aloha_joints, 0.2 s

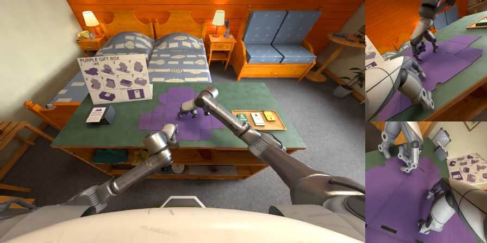R joints 39 23 -39 95 58 -71 -37, 644 -32 16, 15 -1 -99, 7 100 0, 42, tips 12 11 131, 16 91 132, 7 47 80, -10 44 71. L joints 11 22 -52 122 -9 -73 58, 502 35 7, 13 -22 -97, -98 13 -16, 24, tips 15 -23 122, 17 -79 123, 7 -47 80, -11 -43 71. Torso joints 794. Base. Head 0 52. Camera 138 -5 630, 61 0 -79, 0 -100 0
[0.184, 0.390, -0.903, 2.136, -0.150, -1.272, 1.011, 0.23, 0.015, -0.023, 0.122, 0.017, -0.079, 0.123, 0.007, -0.047, 0.080, -0.011, -0.043, 0.071, 0.679, 0.405, -0.686, 1.653, 1.013, -1.247, -0.648, 0.41, 0.012, 0.011, 0.131, 0.016, 0.091, 0.132, 0.007, 0.047, 0.080, -0.010, 0.044, 0.071, 0.794, 0.000, 0.000, 0.000, -0.002, 0.909]

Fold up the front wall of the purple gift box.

[0.192, 0.384, -0.891, 2.119, -0.141, -1.262, 1.015, 0.22, 0.016, -0.023, 0.122, 0.017, -0.079, 0.123, 0.007, -0.047, 0.080, -0.011, -0.043, 0.071, 0.689, 0.389, -0.718, 1.612, 0.988, -1.258, -0.643, 0.47, 0.012, 0.011, 0.131, 0.018, 0.105, 0.133, 0.007, 0.047, 0.081, -0.011, 0.043, 0.071, 0.793, 0.000, 0.000, 0.000, -0.003, 0.908]
